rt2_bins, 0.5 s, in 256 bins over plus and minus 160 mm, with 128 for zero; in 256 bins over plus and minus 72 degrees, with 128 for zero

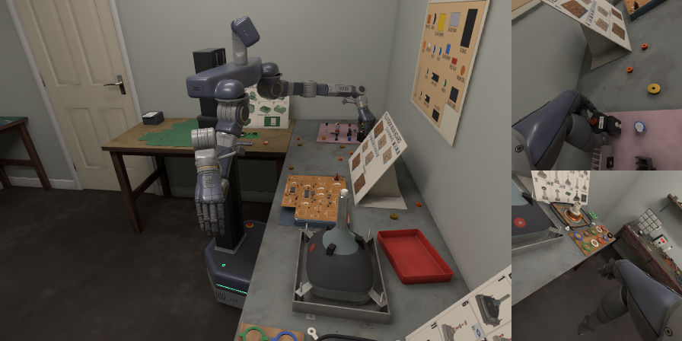R 202 -600 915, 0 0 -100, 50 -86 0, 96, tips 15 -12 123, 21 106 124, 4 106 125, -13 107 122, -28 104 102. L 529 518 804, 0 0 -100, -58 81 0, 21, tips 15 -21 124, 15 -72 125, 6 -43 71, -10 -40 64, -21 -39 58. Base. Camera 600 -1223 1443, -35 82 -46, 93 37 -6

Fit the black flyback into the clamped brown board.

0 128 128 128 128 128 128 0 128 128 128 128 128 128 128 128 128 128 128 128 128 128 128 128 128 151 128 128 128 239 128 126 127 128 129 128 128 128 124 128 128 125 128 128 125 128 128 128
